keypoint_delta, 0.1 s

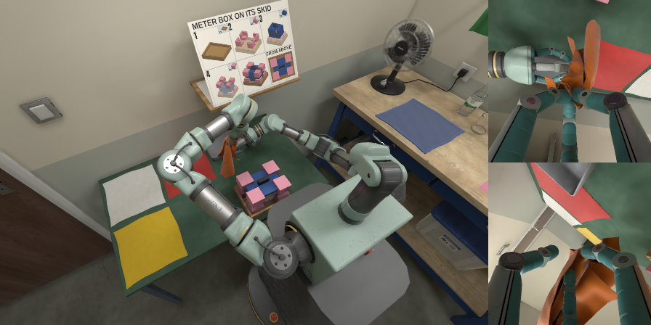R -76 859 712, -86 33 -39, 46 18 -87, 36, tips 0 -26 146, 23 13 147, -22 13 146. L -48 713 650, -19 93 32, -34 25 -91, 1, tips 0 11 145, 5 -3 143, -6 -4 143. Base. Camera 993, 0 81 59, 100 0 0

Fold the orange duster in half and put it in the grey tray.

R500500500504501493496499507t500505500i496498500m504498500 L500500500494504485506496515t500479487i477512480m524514480 B500500500
